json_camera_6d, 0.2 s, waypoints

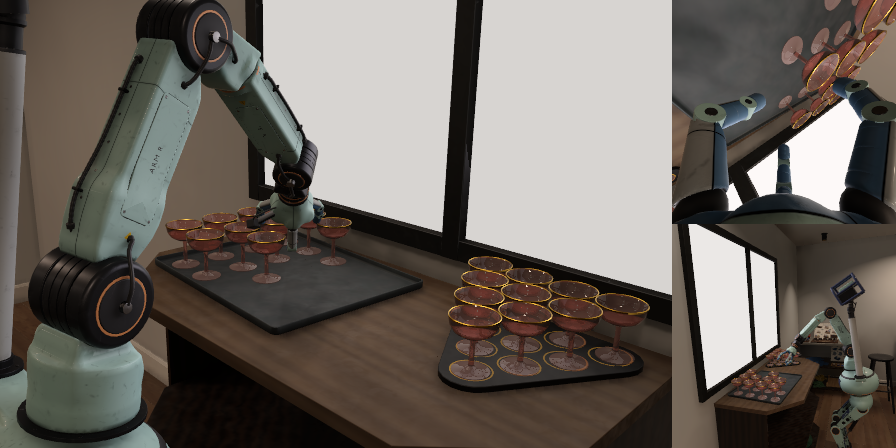R -98 18 1434, -10 50 86, -7 -86 50, 95, tips 0 -32 147, 58 33 147, -58 33 147. Base. Camera 581, 2 -96 -28
{"arm": {"position": [-0.098, 0.018, 1.434], "rotation": [-0.992, 0.014, -0.122, -0.074, -0.864, 0.499], "gripper": 0.095, "thumb": [0.000, -0.032, 0.147], "index": [0.058, 0.033, 0.147], "middle": [-0.058, 0.033, 0.147]}, "base": [0.000, 0.000, 0.000]}

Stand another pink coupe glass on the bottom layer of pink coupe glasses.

{"arm": {"position": [-0.126, 0.012, 1.476], "rotation": [-0.978, 0.036, -0.205, -0.132, -0.871, 0.474], "gripper": 0.095, "thumb": [0.000, -0.032, 0.147], "index": [0.058, 0.033, 0.147], "middle": [-0.058, 0.034, 0.147]}, "base": [0.000, 0.000, 0.000]}
